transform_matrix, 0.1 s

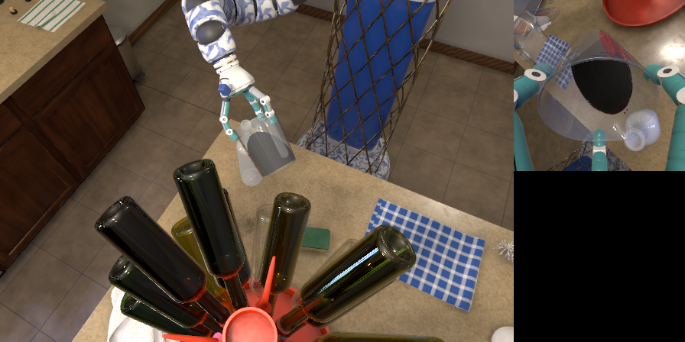R 746 -120 361, 34 64 -69, 4 -75 -67, 111, tips 0 -63 147, 53 31 147, -57 33 147. Camera 1244 186 1102, -44 -27 -86, -47 88 -4
matrix: 0.940 0.037 0.338 0.746 -0.199 -0.746 0.636 -0.120 0.276 -0.665 -0.694 0.361; gripper: 0.111; thumb: 0.000 -0.063 0.147; index: 0.053 0.031 0.147; middle: -0.057 0.033 0.147

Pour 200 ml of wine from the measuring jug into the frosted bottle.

matrix: 0.938 0.042 0.343 0.745 -0.204 -0.733 0.649 -0.121 0.279 -0.679 -0.680 0.362; gripper: 0.096; thumb: 0.001 -0.030 0.144; index: 0.010 0.004 0.137; middle: -0.017 0.010 0.142
